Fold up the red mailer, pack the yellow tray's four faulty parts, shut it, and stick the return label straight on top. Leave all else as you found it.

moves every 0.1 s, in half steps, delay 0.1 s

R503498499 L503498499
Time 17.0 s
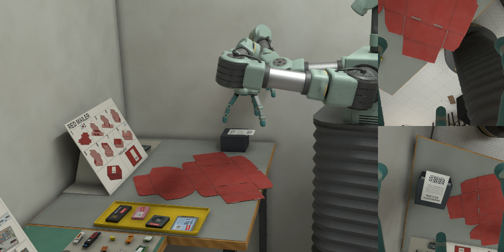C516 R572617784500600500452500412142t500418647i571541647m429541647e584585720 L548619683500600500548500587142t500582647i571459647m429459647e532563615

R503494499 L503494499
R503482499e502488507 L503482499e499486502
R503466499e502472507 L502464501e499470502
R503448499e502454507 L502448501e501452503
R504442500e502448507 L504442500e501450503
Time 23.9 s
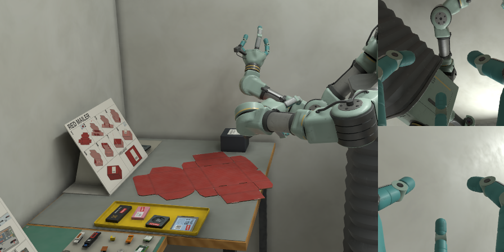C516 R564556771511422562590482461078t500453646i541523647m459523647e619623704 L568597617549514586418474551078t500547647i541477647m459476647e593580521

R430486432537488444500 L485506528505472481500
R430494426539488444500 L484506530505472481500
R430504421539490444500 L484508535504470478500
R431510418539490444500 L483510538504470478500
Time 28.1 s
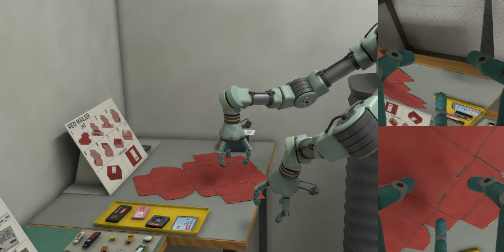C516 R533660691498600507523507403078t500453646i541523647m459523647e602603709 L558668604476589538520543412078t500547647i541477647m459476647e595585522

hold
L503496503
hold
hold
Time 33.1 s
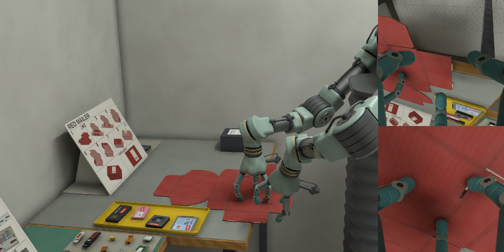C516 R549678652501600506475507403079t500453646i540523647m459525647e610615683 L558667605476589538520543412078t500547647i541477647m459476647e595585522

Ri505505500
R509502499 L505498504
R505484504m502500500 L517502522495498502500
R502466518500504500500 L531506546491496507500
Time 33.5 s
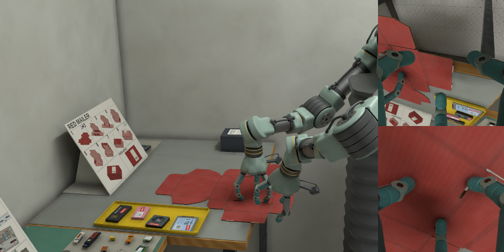C516 R549678652502600506473506404080t500453646i543526647m460524646e610616683 L559668605476590537520542412078t500547647i541477647m459476647e594586523

R496462550500516500500i502502500m500499500 L546510574486494509500
R495472586497530501500i497497500 L557512591484492513500
R494486609495540502500i496496500m499500500 L563512602482492514500
R494494616494542504500m499500500 L565514604482490514500
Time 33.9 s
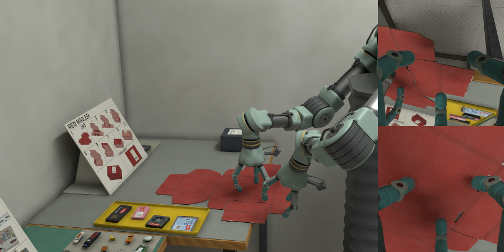C516 R548673664502600504459505409079t500453646i543525647m460523646e612617691 L568670620468591528521535409078t500547647i541477647m459476647e591599537

R494498616495542502500 L565514604482490514500
R493500611495542502500 L565516603482490514500e499584641
R495504597497536503500 L559518598484492513500e508574640
R496512576497528503500 L549522594487494512500e518562631
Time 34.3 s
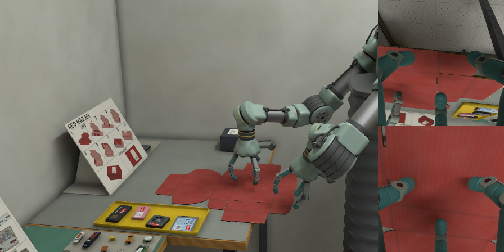C516 R546673685501600501436501423078t500453646i541524647m459523646e614619702 L579674639459590515524527407078t500547647i541477647m459476647e590615562

R499520547499518502500 L536526589491496507500e520548615
R501522520 L526530583e518534597
R502524505 L516532570497498501500e515520579
R503522499 L511526556e511512560
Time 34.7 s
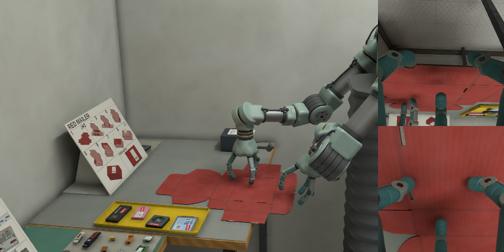C516 R546678691500600500430500428078t500453646i541524647m459523646e615619706 L584680655456589510525523406078t500547647i541477647m459476647e594622581

L508514535
hold
R504508500
hold
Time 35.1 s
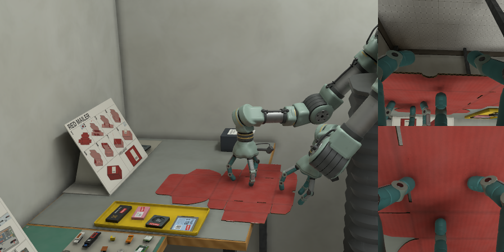C516 R545678691500600499430499428078t500453646i542523646m460523646e615619706 L585682659456589510526523406078t500547647i541477647m459476647e595623586

Ri499501501m499502501
hold
Ri498501501
Rm498503501 L499500497
Ri498502501
Rt500499500
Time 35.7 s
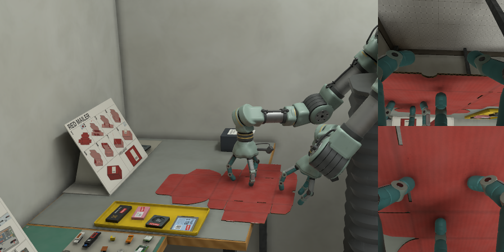C516 R545678691499600499430499428078t500453646i542523646m460522646e615619706 L585682659456589510526524406078t500547647i541477647m459476647e595623585

Ri497502501
Rm497504501
L500498500
hold
R505512498 L494500500503502508500
R507514498503502499500t500501500m497505501 L482506502507504522500
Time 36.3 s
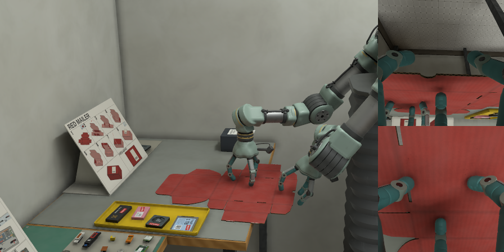C516 R545678691499600499430499428078t500452646i542523647m460522646e615619706 L584682659455589511525524406078t500547647i541477647m459476647e595623585

R510518497 L478502500509504531500
R511522498501504498500i496503500 L483488500509502531500
R511524498m497505501 L491468501508502524500
Ri497503501 L493452502504502517500e497498497
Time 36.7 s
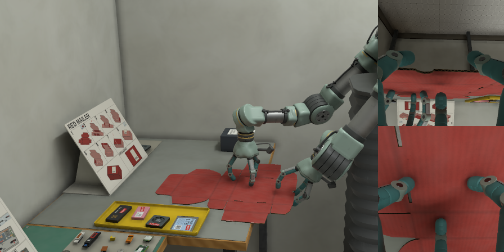C516 R546678691499600499429499429078t500453646i541523646m460524646e615619706 L581680659440578516518533407078t500547647i541477647m459476647e597625583

L489444502503500510500e490494498
Rt500499501i497502501m497504501 L481440505502500507500e485490501
L471444508
R510524497 L461450511i497498500
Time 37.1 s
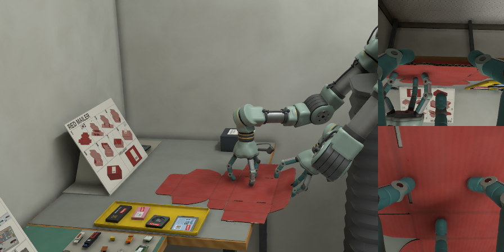C516 R546678691499600499429499429078t500453646i541524646m459524646e615619706 L578670660436575518516535408080t500548647i543478647m459476647e595623583

L452460513
L444468517t500498500i496497499
Ri497502502m497503501 L440482517501500498500i495496499e461464511
L435496518498500499500e461462513
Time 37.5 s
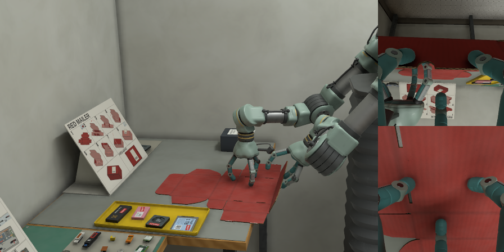C516 R546678691499600500429499429078t500454646i541524646m459524646e615619706 L569665662436575518515535408079t500548647i543479646m459476647e590619584

Rt500498501m498503501 L438508517496502499500t500498500i495495500
L445518515t500499500
L454522512498502499500t500501500i496496501
Ri498502501 L464522510t500501500
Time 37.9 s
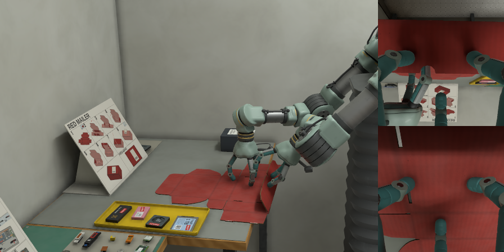C516 R546678690499600499429499429078t500453647i540524647m458524647e615619706 L560667665437576518514533407078t500546647i541476646m459476647e585613586

L476518508498500499500
Ri499502501
Rm499504501 Li497498501
L489508500i498498501
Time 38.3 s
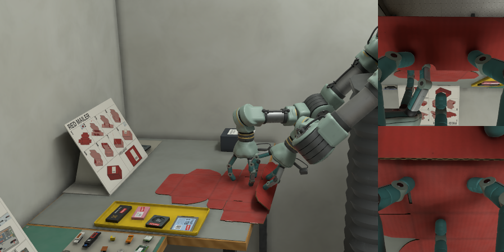C516 R546678690499600499429499429079t500453647i540524647m458524647e615619705 L558668666438576518514533407078t500548646i539475646m459476647e584613587

Ri500502501m500503501
Li499499502
Lt500498500
Rm500503501
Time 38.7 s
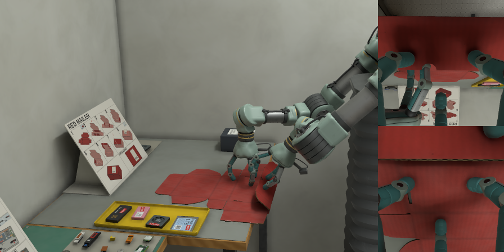C516 R546678690499600499429499430079t500453647i540524647m458524647e615619705 L558668666438577518514533407078t500548647i539476646m459476647e584612587

Ri501502501
Rm501503501 Li500499501
hold
L494506500t500497500i497501501m502501500
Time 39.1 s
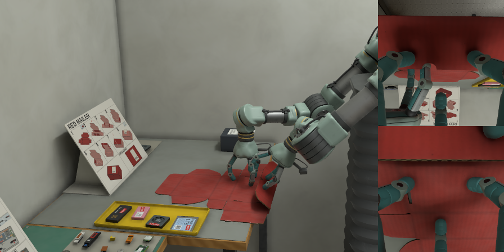C516 R546678690499600499429499430079t500453647i540523647m458524647e615619705 L558668666439577518514533407078t500547647i540476647m459476647e584612587

Ri501502501 L506498496499498504500t500495500i496503500m504503500
L525488490500498504500t500495500
Rt500499500i502503501 L548484482500496504500t500495500i496503500m504503500e520522486
L567482477501496503500t500495500i496504500m505502500e529530486
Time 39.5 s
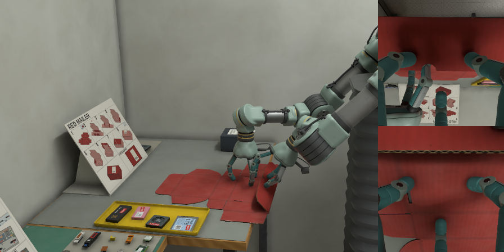C516 R546678690499600499429499430079t500452647i541523647m459523647e615619705 L561666665437575519514534407069t500542647i537477647m463479647e585614586

L566468479501496503500t500497499i496503499m504502499e528528487
L549446485502498501500t500482496i478513493m522513493
Rm501503500 L517434489496504494500t500471490i464521483m535520483
L488438491489512485500t500503501i503498501m497498501
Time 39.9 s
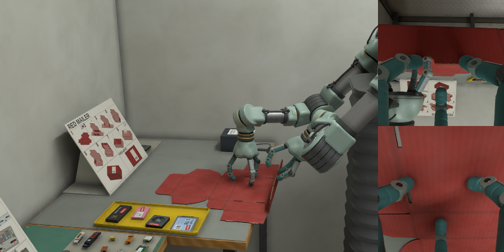C516 R546678690499600499429499430079t500452646i541523646m459524647e615619706 L571658661437576519514535407027t500524643i518490641m483490641e589618583

R509506504 L471458491485520477500
R509482510501498498500 L465482491483524472500
R507458522498492506500t500500501 L466498489481524471500
R500436534492484516500t500501500m500499500 L468500490481524471500
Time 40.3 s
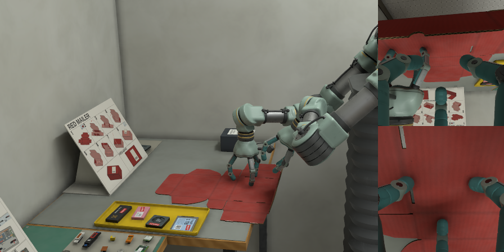C516 R546676692499600499430498429081t500452647i542526647m460526647e616620707 L565654660453586517506523403058t500538646i532481646m468482646e581609581

R499440542484478524500i499498499m500498500 L470502488483524472500
R498456544481474527500m499497500 L470502488484524470500
R496472543481472527500i499498499 L468504490484524470500
R494480543480472529500m500499500 L466506489482524469500
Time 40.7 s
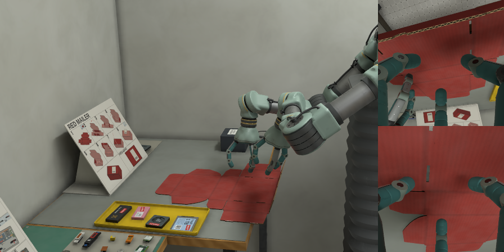C516 R545667700484598487443480420079t500453647i541524647m459524647e623622718 L559655657472595513494512401060t500538646i534481646m467481646e575601580

R492482542478472528500 L464510488481526471500
R492482542478472528500 L466514489483526472500
R492480542478472528500 L468530488485524473500
R494482543480472529500 L471550487486520475500
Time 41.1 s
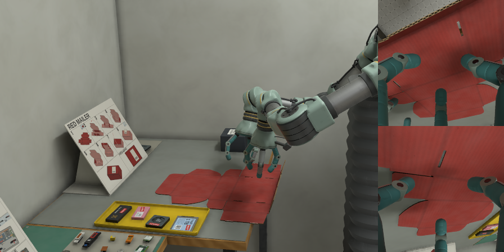C516 R542664707471591470464460416079t500453647i541524646m459524647e629622728 L553658655492600505479503402060t500538646i534481646m467481646e572596584

R494486543480472531500 L481572488489514483500
R494490543480472531500 L491582490
R494506543481474527500 L498574493
R497524542484476524500 L500556494
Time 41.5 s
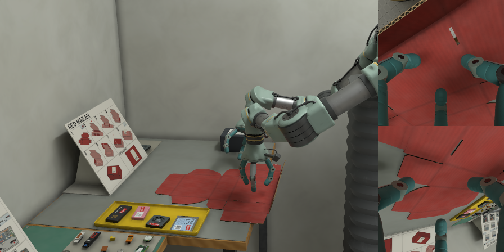C516 R541663715462579453487445418079t500453647i541524646m459524647e633621733 L550672654501600500473500404060t500538646i534481646m467481646e576602589

R500544532489484517500 L501538496
R503554520 L501528496
R503542508 L503518497502500505500
R504520501 L504506495502500511500
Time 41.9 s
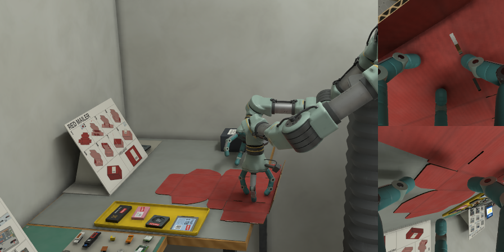C516 R541672720460574446498440420079t500453647i541524646m459524647e632621732 L550678654499600501473500404060t500538646i534481646m467481646e578605589

L507502494504500517500
L507502494504500519500i499500501
Rt500499500 L506502496505500519500m499499501
L506502496504500517500
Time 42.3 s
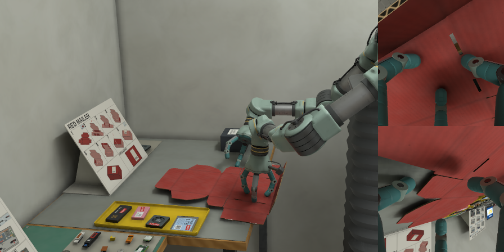C516 R541672720460574446497440420078t500454647i541524646m459524647e632621732 L551678653489599503473500404060t500538646i534481646m467481646e579606586

L504502495504500512500
Rt500498500
hold
hold
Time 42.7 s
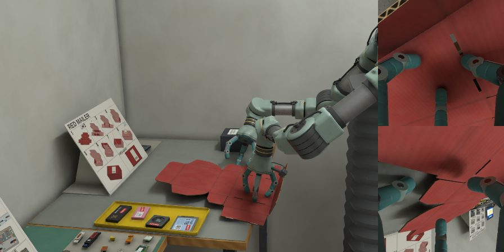C516 R541672720460574446497440420078t500454647i541524646m459524647e632621732 L551678653484599505473501404060t500538646i533481646m467481647e580607584

R498498484t500499500 L501502496499500502500m499499500
R494498472t500510499i488493498m512493498
R491498462t500523495i472483492m528483492
R492496465502500501500t500536488i458476480m542476480 Lt500501501
R493490469512498496500t500493501i507504502m493504502e485502479 L499504497498500495500
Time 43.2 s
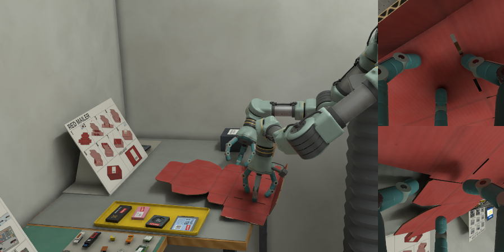C516 R539672716460574446497440420041t500469644i523513643m477513643e631622730 L551678653484599505473501404061t500538646i533481646m467481647e580607584

R493486474523496492500t500479505 L497504497495500485500
R493478474532490489500t500471507 L494506498495500481500
R495476474535486488500t500483502 L494508498495500481500t500501500
R496476471535482488500 L496510499496500483500
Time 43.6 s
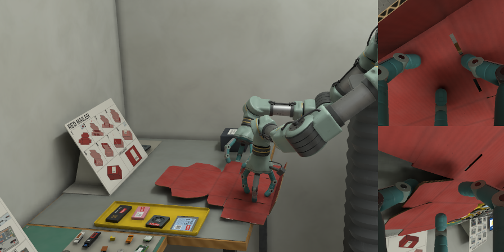C516 R538670711466583456498453412069t500452648i534520646m466520647e628621727 L551678653492600502473500404061t500538647i533481647m467481647e578605587

R495480468535480488500t500499499i502501500 L499514497496500488500i500500501
R494482461534482485500 L500518496498500493500
R488484453533486481500t500505499 L501522496
R483488440531492476500t500506499 L502526494
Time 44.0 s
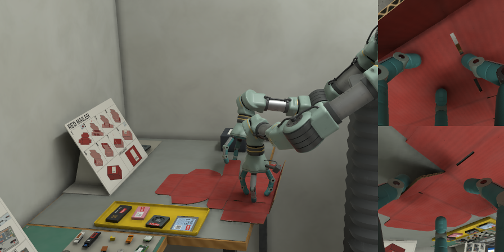C516 R538667706478594473506473404075t500448647i537521646m463521647e619617723 L550678654500600501473501404061t500539646i534481646m467481646e578605590

R477492431529498475500t500507499 L502530494i500499501
R476502429525500480500t500507499
R476516429518502486500t500507500 Lm498498501
R481528439512500492500t500506500 L502530494t500499501i499498501m498497501
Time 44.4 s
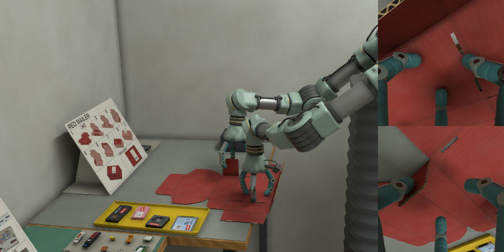C516 R534667694492599490505490401071t500454646i537521646m463521647e607610709 L550679654500600501473501404061t500539646i534482646m467481646e578605591

R485534451506500496500t500505500
R491536467503500499500
R493532478502500501500 Li499498502
R497520490 Lm498498502
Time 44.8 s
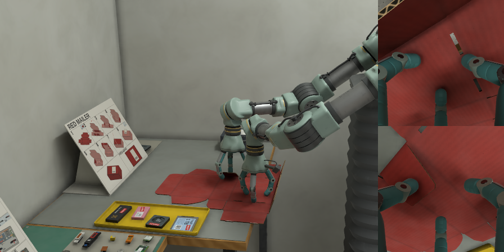C516 R532673685495600494504494400068t500459646i537521646m463521647e603607702 L550679654500600500473500404061t500539646i534481646m467481646e578605591

R498506499t500501500
R503484514
R507468531497500501500t500499500
R511460549495496502500 Li498498502m497497502
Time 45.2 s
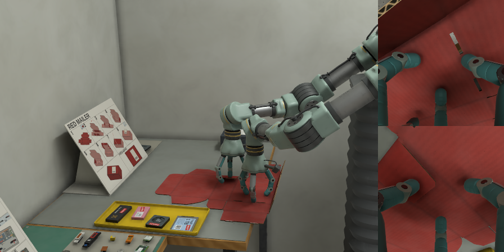C516 R532673686494600494504495400068t500460646i537521646m463521647e604608703 L550679654500600501473501404061t500538646i534481646m468481646e578605591

R514466563493492502500 Lt500500502m496497502
R512478573493486502500t500499500 Li497498503
R513490576493482502500t500499500
R510496575494480504500 Lt500500501
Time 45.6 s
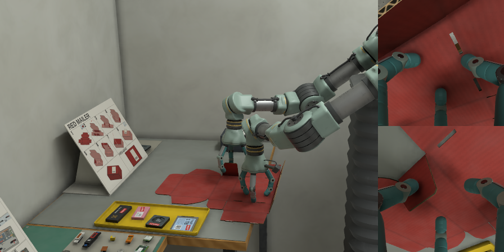C516 R534668697493599490510491401069t500458646i537521646m463521647e608610714 L550678654500600500473500404060t500538647i534481647m468481647e578604591

R509498566494482504500 L504532495500500500500i497497502
R505498543 Lm495497501
Li497497501
hold
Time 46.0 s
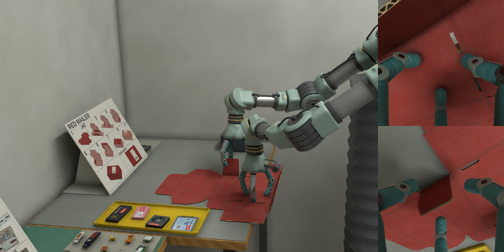C516 R536667708492599486520488403069t500458646i537521646m463521647e610610720 L550678654501600500473500404060t500538647i534481647m468481647e578604591

hold
Lm494497502
Lt500501500i496497501
R498500499
R496502499
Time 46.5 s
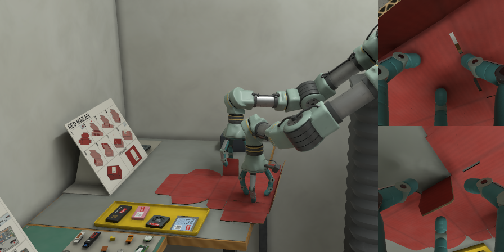C516 R536667708492599486520488403069t500458646i537521646m463521647e610609720 L550678654500600500473500404060t500538647i534481647m467481646e578604591

Lm494496502
hold
R498500499 Li496496501
hold
Lm493495501
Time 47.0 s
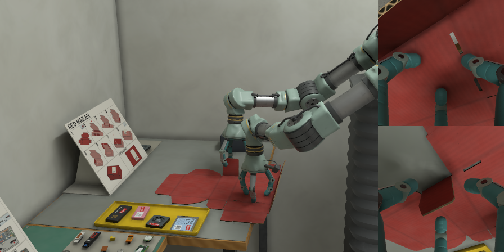C516 R535668708492599486520488403069t500458646i537521646m463521647e610609719 L550678654500600501473501404060t500539647i534481647m467481646e578604591

Rt500512500i505503500m510494500
Rt500515503m514492500
Rt500515503 Li495496501
Rt500517500 Lm493495502
Rt500517498
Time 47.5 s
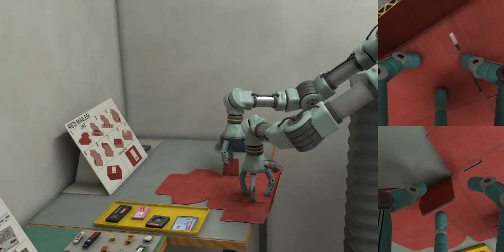C516 R535668708492599486520488403053t500473649i541524646m476514647e610609719 L550678654500600500473500404061t500538646i534481646m467481646e578604591

Lm492495502
hold
hold
Lm492495503
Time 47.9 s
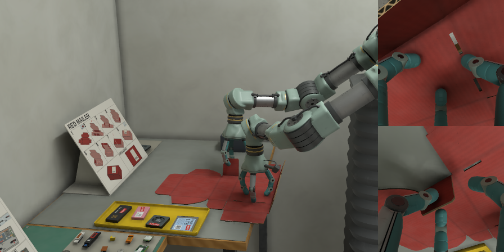C516 R535668708492599486520488403042t500488647i542524646m477513647e610609719 L550678654500600500472500404061t500538646i534481646m467481646e578604591

hold
hold
Rm511494500 Li494496502
Rm517490494
Rm517490493 Lm491495502
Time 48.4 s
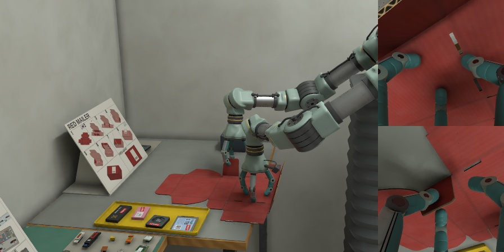C516 R536668708492599486520488403038t500488647i542524646m482511647e610609719 L550678654500600501472501404061t500538646i534481646m467481646e578604591

Rm518490490
Rm513492493 Li494496501
Rm515491491 Lt500501501m491494502
Rt500503499m515491489
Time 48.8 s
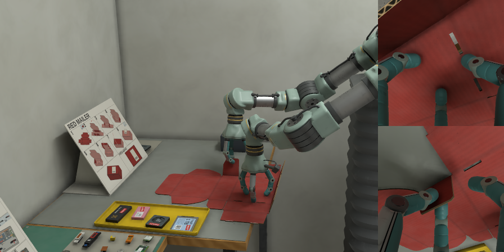C516 R535668708492599486520488403027t500486647i542524646m498502640e610609719 L550678654501600501472501404060t500538646i534481647m467481646e578604591

Rt500506497m515490486
Rt500509496m515489484
Rt500513494m514488484
Rt500515493m514487484 Lm490494502
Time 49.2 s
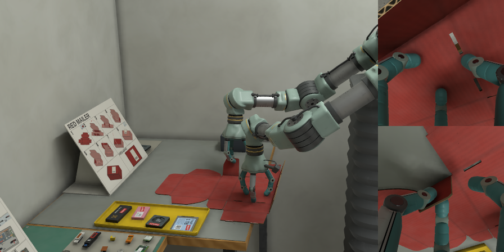C516 R535668708492599486520488403027t500485648i542524646m501501639e610609719 L550678654500600501472501404060t500538647i534481647m467481646e578604591

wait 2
R514496497502492505500
R531494493504486512500 Lm490493502
R546496488504484517500
R553500486506484517500
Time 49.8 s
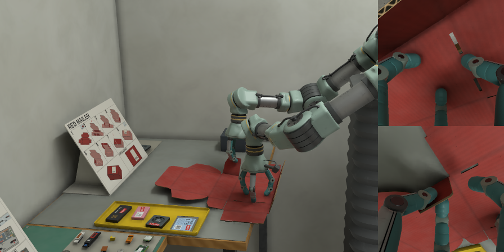C516 R539667707486598488526492404027t500485648i542524646m501501639e616614723 L550678654500600501472501404060t500538647i534481647m467481646e578604591

R556508483507486516500 Lm489493502
R555514479505492515500 Li493495500
R551524473503502514500 Li493496500
R546532469499512513500e564546490 Lt500501501m490496502
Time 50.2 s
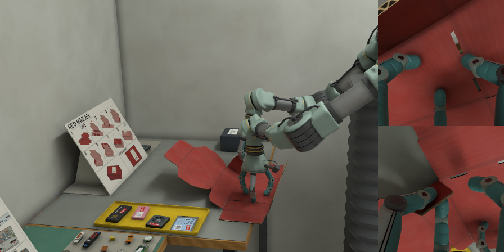C516 R548667704476597491531499405027t500485648i542524646m501501639e629622727 L550678654500600500472500404062t500539647i532479646m466479646e578604591

R533534465496524509500 Li496497501
R522534466494534504500t500505498m504495496 Li497498501m492497502
R509530467492540499500t500507497m506491493 Lm493498502
R503526469490542494500t500511496m507487490 Li499499502
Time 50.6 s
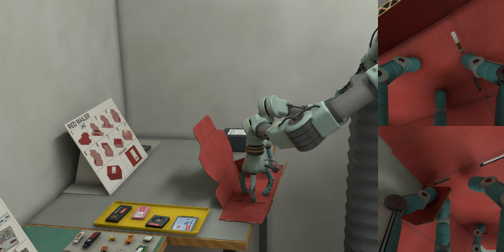C516 R553672699470595495512498401029t500484648i542524646m502502638e636629722 L550678654499600500473500404063t500539647i529478646m464478647e578605591

R495520474489542489500t500515495m509484487 Li500499502m494499503
R492518477485542488500t500519493m510481485 Lt500500501i501499502m495500502
R487516478485542488500t500523490m509479483 Li502499502m497501502
R486514480485542490500 Lt500499500i503500501m498502501
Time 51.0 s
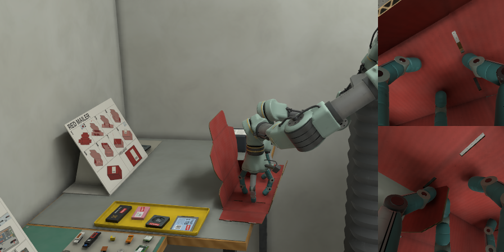C516 R552674696474596496485492402029t500484649i542524646m502502638e634630715 L550678654499600501473501404064t500540647i529478646m462478648e578605591

R485512479486542492500 Lt500498500i504500501m500502501
R485512479485540494500 Li505500501m501503501
R489512483488526498500 Li505501502m501503501
R494510489492512499500t500507496m504491494 Li506501502m502503501
